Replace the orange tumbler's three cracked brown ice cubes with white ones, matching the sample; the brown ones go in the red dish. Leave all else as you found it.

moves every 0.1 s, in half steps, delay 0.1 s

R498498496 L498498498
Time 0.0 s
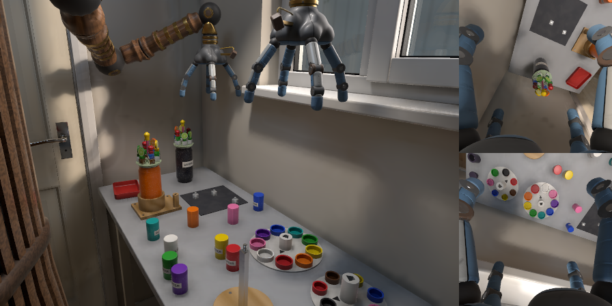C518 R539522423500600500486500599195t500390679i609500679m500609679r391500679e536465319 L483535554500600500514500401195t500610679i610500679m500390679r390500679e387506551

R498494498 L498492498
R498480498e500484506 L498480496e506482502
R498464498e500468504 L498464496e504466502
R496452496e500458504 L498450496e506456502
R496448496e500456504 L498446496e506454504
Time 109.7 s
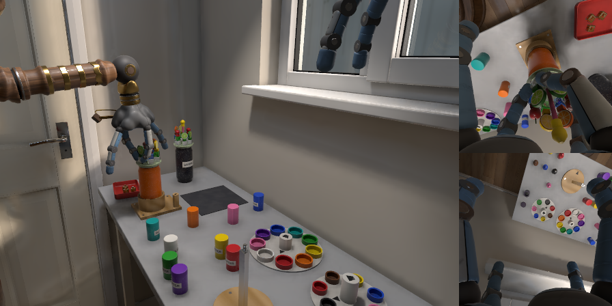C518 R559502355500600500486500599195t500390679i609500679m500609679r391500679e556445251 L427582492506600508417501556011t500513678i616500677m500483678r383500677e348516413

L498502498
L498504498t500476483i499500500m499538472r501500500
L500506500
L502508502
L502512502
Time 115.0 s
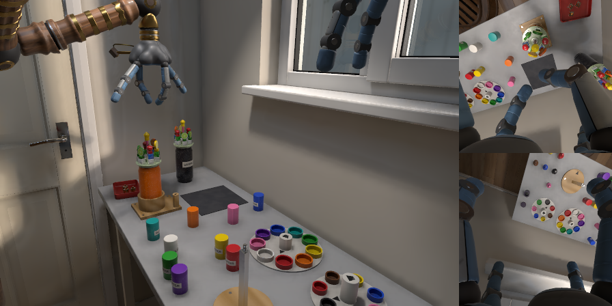C518 R559502355500600500486500599195t500390679i609500679m500609679r391500679e556445251 L440535501500600500417500555022t500521678i645500657m500479679r354500658e356497448

done
